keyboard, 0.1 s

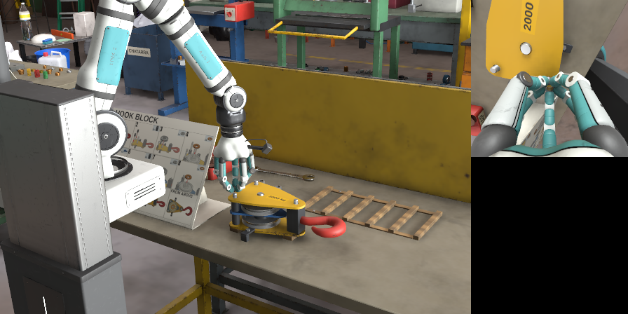R -30 698 1620, 1 100 0, -97 1 -25, 15, tips 0 -15 146, 14 -5 145, 9 12 145, -9 13 145, -15 -5 145. Base. Camera 833, -1 35 94, 100 4 0

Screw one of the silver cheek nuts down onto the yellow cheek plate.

> x15
